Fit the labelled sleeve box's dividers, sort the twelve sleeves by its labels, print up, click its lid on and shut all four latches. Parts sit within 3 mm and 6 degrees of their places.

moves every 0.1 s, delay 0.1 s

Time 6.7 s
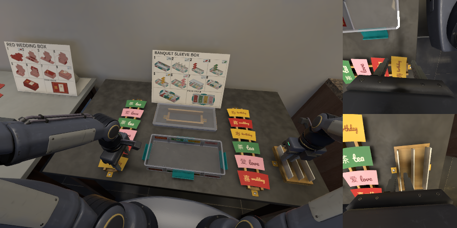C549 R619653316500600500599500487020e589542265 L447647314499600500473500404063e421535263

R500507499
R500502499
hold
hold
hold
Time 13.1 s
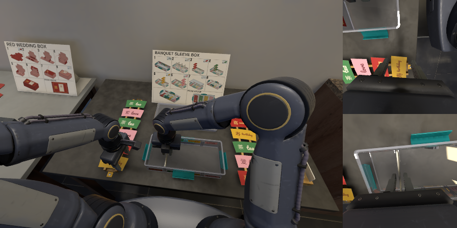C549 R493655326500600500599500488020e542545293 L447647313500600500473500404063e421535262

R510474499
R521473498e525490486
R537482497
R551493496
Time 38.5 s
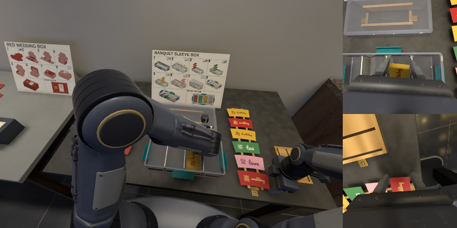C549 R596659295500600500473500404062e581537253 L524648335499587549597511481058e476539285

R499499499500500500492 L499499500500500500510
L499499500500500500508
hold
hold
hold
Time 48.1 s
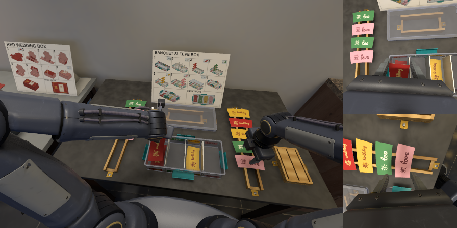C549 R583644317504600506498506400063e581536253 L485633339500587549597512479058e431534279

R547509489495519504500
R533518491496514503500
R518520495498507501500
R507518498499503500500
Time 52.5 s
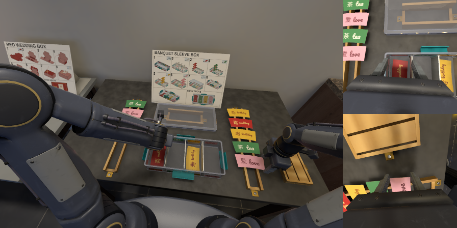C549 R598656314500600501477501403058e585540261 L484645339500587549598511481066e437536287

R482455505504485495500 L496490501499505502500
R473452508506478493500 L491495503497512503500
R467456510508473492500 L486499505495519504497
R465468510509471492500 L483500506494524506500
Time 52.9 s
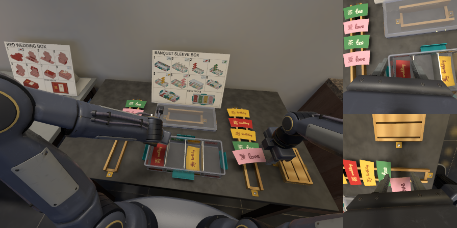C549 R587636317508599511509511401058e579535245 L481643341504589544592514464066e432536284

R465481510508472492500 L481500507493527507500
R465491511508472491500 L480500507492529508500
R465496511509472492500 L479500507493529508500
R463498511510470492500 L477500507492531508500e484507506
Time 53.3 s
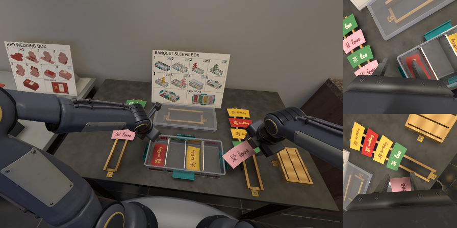C549 R572631322513595528551518416058e578535240 L473643344510594531568517429066e425537283

R461499511510469491500 L477501507492532509500
R458499512510468490500 L475501508492533509500
R458498511509469491500 L476500508492533509500
R462498510509471492500 L476500507491533509500
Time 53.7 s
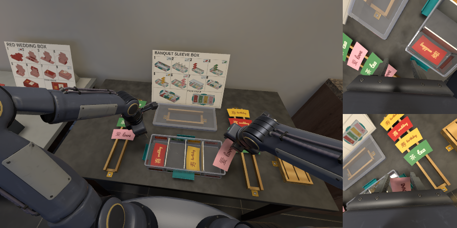C549 R555631328508588546585518451058e578535242 L462644348508599515526512404063e420541287

R467498508508474493500 L475501507491532508500
R475500505506481494500 L478506507493528507500
R485501503504490497500 L484515505495521506500
R493502501502495499500 L490520502497513504500
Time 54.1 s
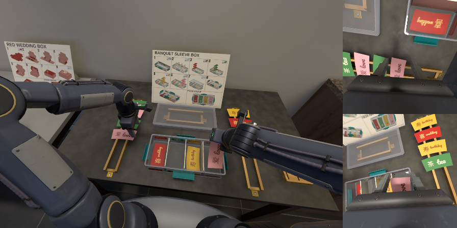C549 R544631331501583556597513479058e578535246 L454647351501600501484501401063e418545295

R499502500 L495519500499505502500
R501501499 L499514499
hold
hold
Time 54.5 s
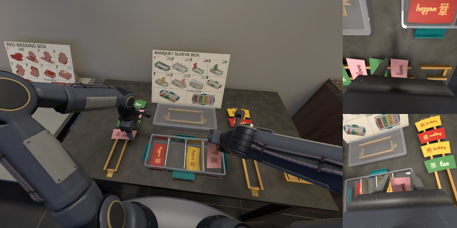C549 R544632331500583556597513481058e578535246 L452653351500600500480500402063e418548299

hold
hold
hold
R501500499
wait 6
R500502499 L499501499500501500500
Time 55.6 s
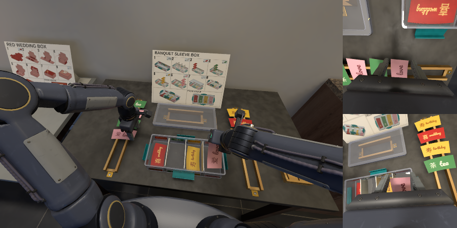C549 R544632331500583556597513480058e578535246 L452653351500600500480500402063e418547299

R500506499500499499500 L499502499
R500513499 L500506499
R500520499 L500509499
R500523499 L500511499
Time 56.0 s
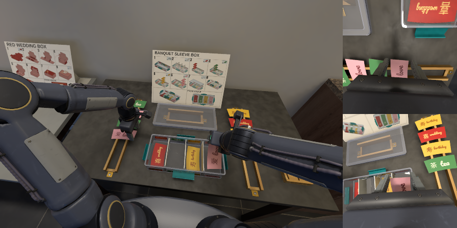C549 R544636331501583556597512481058e578535252 L452655351500600500479500402063e417548301

R500523499e501504526 L500510499
R500519499 L500508499
R500512499 L500505499
R500506498
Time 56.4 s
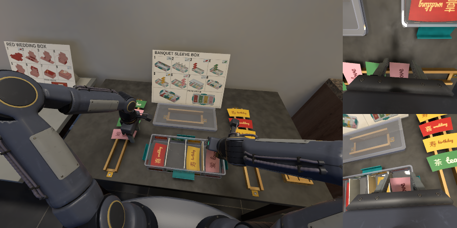C549 R544645331500583556597512481058e578536261 L452659351500600500479500402063e417550302

hold
hold
hold
R500499500500500500510 L500500499500500499492
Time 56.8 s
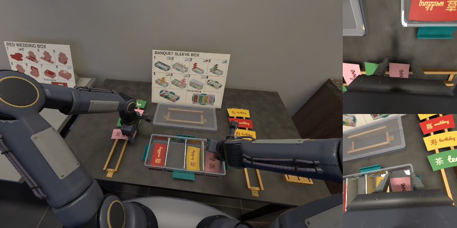C549 R544646331500583556597512481058e578536262 L452659351500600500479500402063e418550303

R500499500500500500508
hold
hold
hold
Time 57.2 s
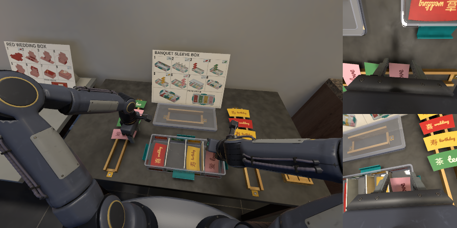C549 R544646331500583556597512481068e578536262 L452660351501600500479500402063e417550302

hold
hold
L500499499500500500494
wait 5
R500494499 L502491499
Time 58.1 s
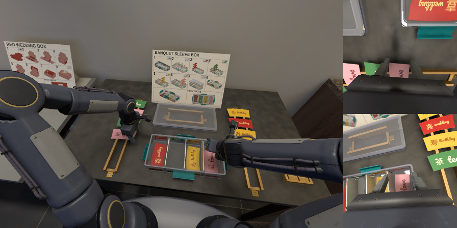C549 R544646331500583556597512481066e578536262 L452660351501600500479500402058e417550302

R501490499 L505480498501498500500
R505490499500503501500 L516466496503493498500
R510494499498507502500 L529456492504487496500
R521497500495515505500 L546451489506480494500
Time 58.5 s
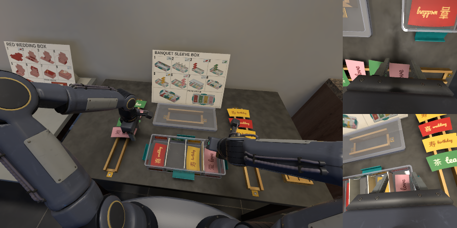C549 R546643331501583555597513478066e578536257 L457649350503600503486503401058e419544294

R531500500493522507497 L557455487508475492500
R538501501492527508500 L562468486508472492500
R542501501490531509500 L564480486508471491500
R544501501490532510500 L564491486509471490500
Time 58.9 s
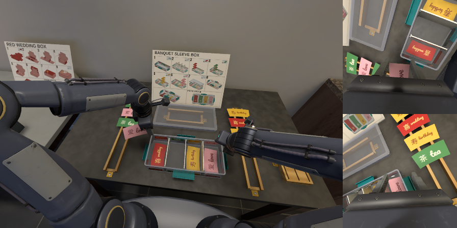C549 R559643331509589544581519445063e580536256 L481632345509598517525514404058e426538288

R542501500490531510500 L562497486509471490500
R542500499490531509500 L561499486509471491500
R542500500490532509500 L563499486509470491500
R542500500490532509500 L563499485509470490500e554501512
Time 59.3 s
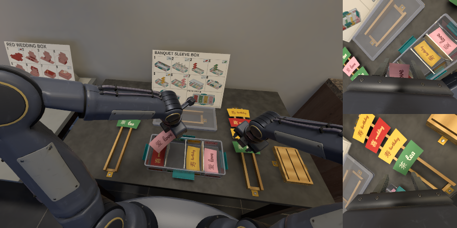C549 R578643332512596524544517412063e582538258 L508631339510593535565520426058e443537292

R540501500490531509500 L560499485509471490500e558503508
R537501500491530509500 L557498486509471491500
R533504500492527508500 L552498487508474492500
R526513500494522506500 L542499489507479493500
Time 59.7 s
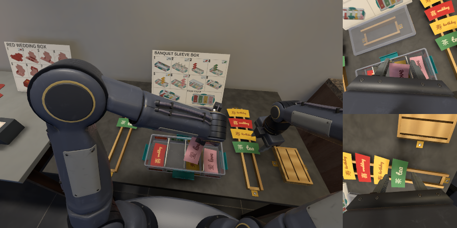C549 R595644332504600506498506400063e586541266 L534631333504587550591517463058e469540293

R517521500496514504500 L527500492505486495500
R507519500498506501500 L512501496502494497500
R501513500 L503502499501498499500
R498506499500500500500
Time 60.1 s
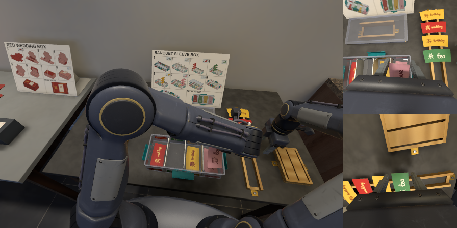C549 R601652332500600500480500402063e589545272 L544632331500583555597514480058e478542291

L499501499
hold
hold
hold
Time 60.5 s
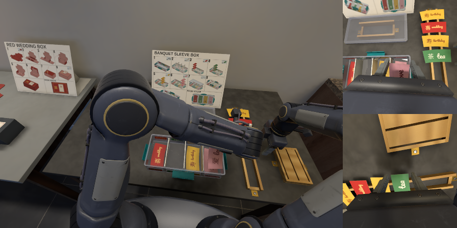C549 R601653332500600500480500402063e589545272 L544632331499583555597514480058e478542291

hold
hold
R498499500 L498499499
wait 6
R499500499 L498501500500500499500
R499501499 L497505500
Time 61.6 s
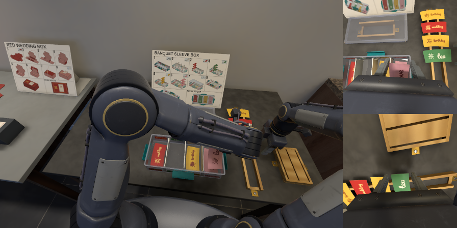C549 R601653332500600500480500402063e589545273 L544632331500583555597513480058e478542291

R499505499 L497511500501500499500
R499508499 L498517499
R499510499 L499522499
R499510499 L499523499
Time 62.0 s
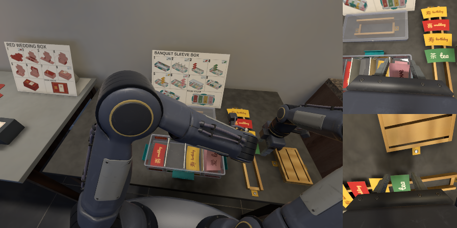C549 R601657332500600500480500402063e590546274 L543640331500583556597513481058e481544292

R499508499 L499518499
R499505499 L499513498
L499506499
hold
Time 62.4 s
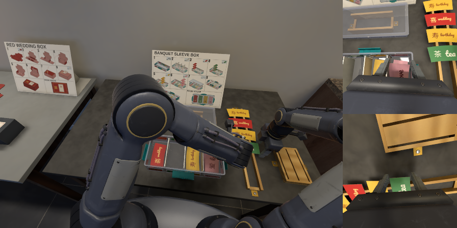C549 R601660332500600500480500402063e590547276 L543646331500583556597513481058e484545293

hold
R499499500500500499492 L499500499500500500510
L499500499500500500508
R499499499
hold
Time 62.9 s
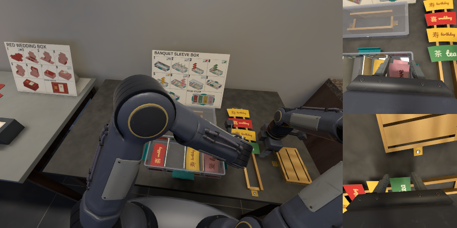C549 R601660332500600500480500402062e590547276 L543646331500583556597513481058e484546293

hold
R499499499500500500494
hold
hold
hold
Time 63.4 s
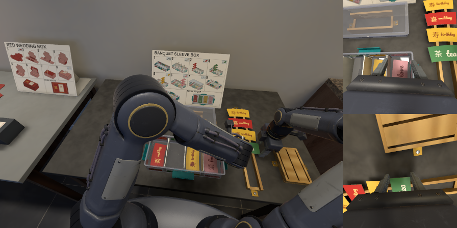C549 R601660332500600500480500402058e590547276 L543646331500583556597513481066e484546293

R499499500
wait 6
R498490499501500500500 L499494499
R495480499501498500500 L498490500
R483466500502493498500 L493490502500503501500
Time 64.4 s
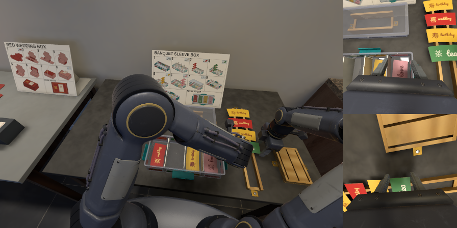C549 R600656332500600501481501402058e589545273 L543644331500583556597513480066e483545292

R470455500503487496500 L486494505498506502500
R455453501505480494500 L473497511496513504500
R444457502507475493500 L460499517494520506497
R437469502508472493500 L449500521493526507500
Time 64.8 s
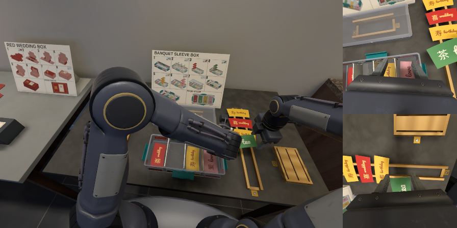C549 R582637333507599510509509401058e581538261 L532643336505586551591517461066e470541296

R437484502507472493500 L445501522492528508500e436497515
R437494503508472493500 L443501523492529509500
R438498503508473493500 L444501523492528509500
R437498502508472493500 L443500522492528510500
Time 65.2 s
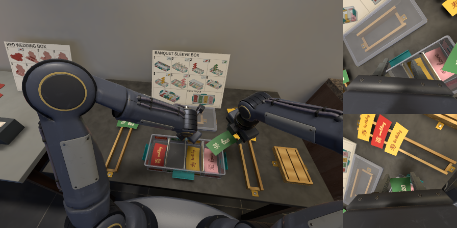C549 R556633335511596525550516415058e577536259 L509643346513592536564520426063e444541301

R438498502507473493500e492501518 L444500522492528509500
R436499502508472493500 L442501523492529509500
R435499502508471493500 L440501523491530510500
R435498502508471493500 L439500523491530510500
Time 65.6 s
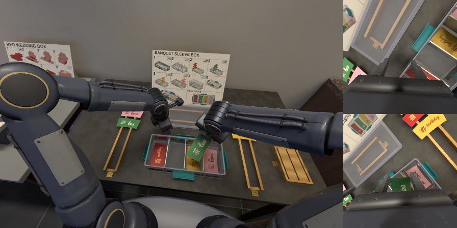C549 R528632336508591540582517446058e572536268 L484643356511598518525515404063e426546302

R439498502507474493500 L440501523492530509500
R449499501506478495500 L444503522493528509500
R463500500505484496500 L450506520493525508500
R481501499503491498500 L464514514495518506500e488518515
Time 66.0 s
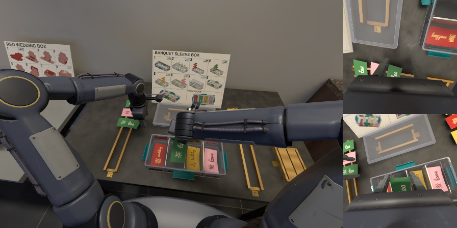C549 R507632337501587550596512476058e563537277 L461645365504600503484504401063e417552306

R493502499 L477522508497511504500
R499502500 L490519503499506503500
L498512500
R501500499 L501505499
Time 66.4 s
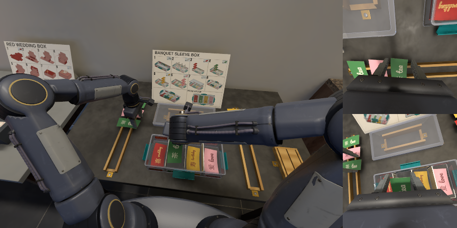C549 R504633337500586550597512479058e561538278 L454652368500600500473500404063e415557310

hold
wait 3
R501500499
R502500499 L502499499
hold
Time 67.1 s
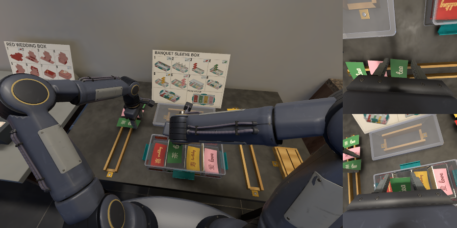C549 R504633337500586550597512479058e562538278 L454653368500600500473500404063e415557310

hold
hold
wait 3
R501502498500499500500 L500500499
R501506498 L500502499
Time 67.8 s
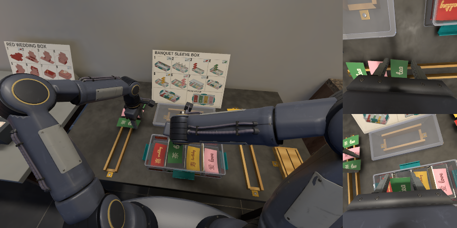C549 R505633337500586550597512480058e562538278 L455653368500600500473500404063e416557311

R501513498 L500505499
R501519498500499500500 L500509499
R501523498 L500511499
R501523498 L500510499
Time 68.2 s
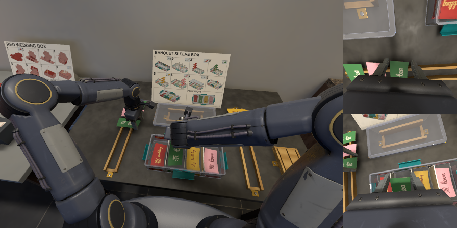C549 R505641337500586550597512481058e559539282 L455657368500600500473500404063e415559312

R500519499 L500507500
R500513499 L500505499
R501507499
L501500499
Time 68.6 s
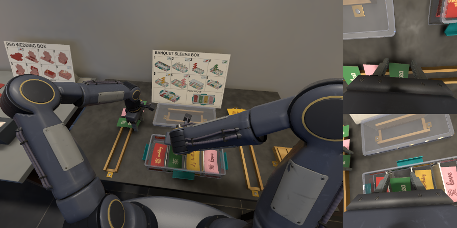C549 R505648336500586550597512481058e556541286 L454659368500600500473500404063e416560313

hold
R501500499501500500510 L501499499500500500492
R500499499501500500508
R500499499500500500500
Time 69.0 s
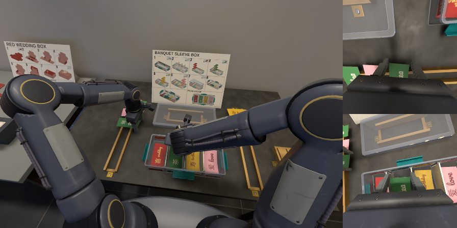C549 R505648336500586551597512481058e555541286 L455659368500600500473500404058e416560313

hold
L500499500500500500495
hold
hold
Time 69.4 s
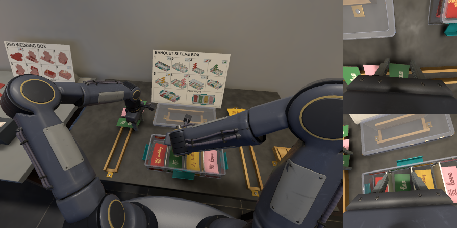C549 R505648336500586551597512481066e555541286 L454659368500600500473500404058e416560313

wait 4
R501493499 L501491498501499500500
R501487499 L503480497501498500500
R506487499500503501500 L511466493502492498500
R513491500499506502500 L519456489504485496500
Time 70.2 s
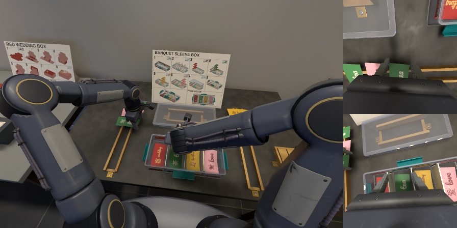C549 R505644336500586551597512480066e558539283 L455654367501600501476501403058e416556309

R528495503497512503500 L528453483506478494500
R543498505495519505497e525500491 L534455479507472493500
R555500507493524507500 L537470477507469492500
R563501508492528508500 L538484477507468491500
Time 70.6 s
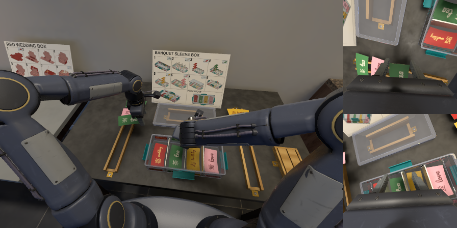C549 R519643338505589545590516459066e567539279 L468635360507599512512512401058e420544295

R566501508492529508500 L538494477508467491500
R565500507493530507500 L538497477508467491500
R563500507493529507500 L536499477508468491500
R562500507493528507500 L535499477508468491500
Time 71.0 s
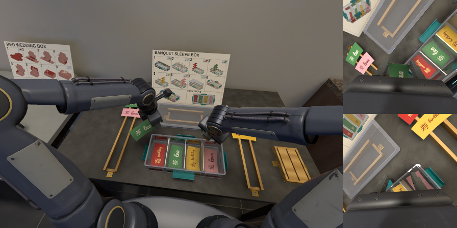C549 R547643342510594531561518423063e577539273 L484633351510595529558518420058e427539288

R561500507493528507500 L534498478508468491500
R560500507493528507500 L533499478507468491500
R560500507492528507500 L529499480507472492500
R560500507492528507500 L525499482506476493500
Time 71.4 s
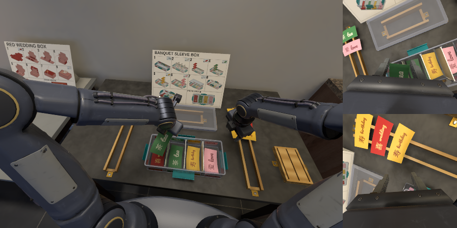C549 R573644345509598516522513403063e583542273 L498632341505590543589516457058e437536289

R558501507493527507500e519515513 L518500487504482495500
R556503507494526507500 L510501492502489497500
R542511505495520505500 L504502497
R528520503496514503500 L500502499
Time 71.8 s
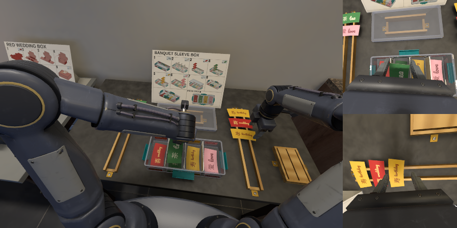C549 R598645348502600503482503402063e590549280 L505633337500587549597512479058e444536290

R514520502498507501500 L499502499
R504515501 L499501499500499500500
R499508499
L499499499
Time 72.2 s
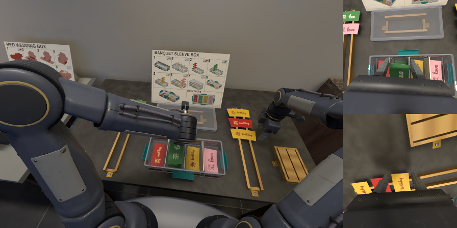C549 R603653349500600500473500404063e592553284 L505633337499587549597512480058e444536290

hold
hold
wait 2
L498499499
R498498500 L497500499
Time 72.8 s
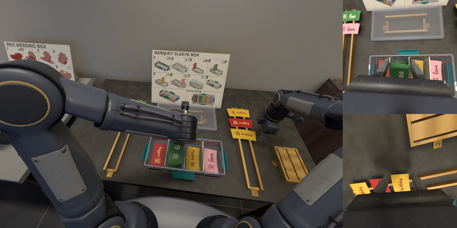C549 R603653349500600500473500404063e592553283 L505633337499587549597512480058e444536290

hold
hold
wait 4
R499500499 L499502500501500499500
R499502499 L499506500
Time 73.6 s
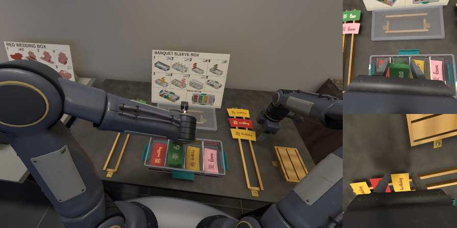C549 R603653349500600500473500404063e592553284 L504634337500587549597512480058e444536290

R500506499500501500500 L499512500
R500509499 L499517500500500499500
R499510499 L499522500
R499510499 L499524500
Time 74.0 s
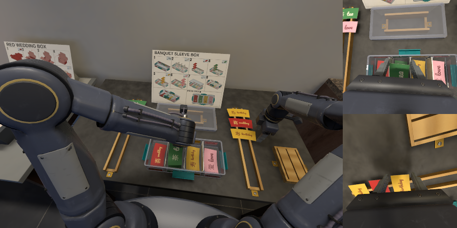C549 R603656349500600500472500404063e593554285 L504640337501587549597511480058e448538294

R500508499 L500519499
R500505499 L499513499
L499507499
hold
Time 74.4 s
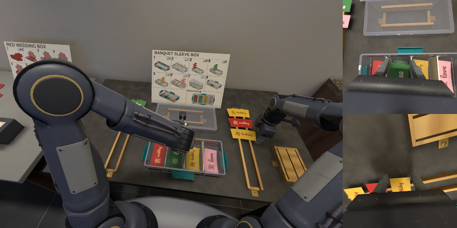C549 R603660349500600500472500404063e593555286 L504648337501587549597511480058e452539297

hold
R499499500500500500492 L499499499500500500510
L499499499500499500508
hold
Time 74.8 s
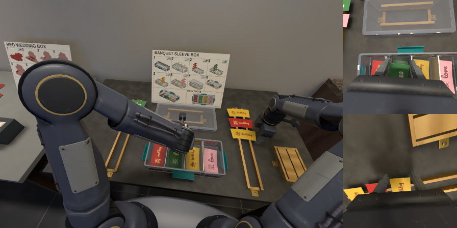C549 R603660349500600500472500404062e593555286 L504648337500587549598510481058e452539297

hold
R499499499501500499494
hold
R499499499500500500500
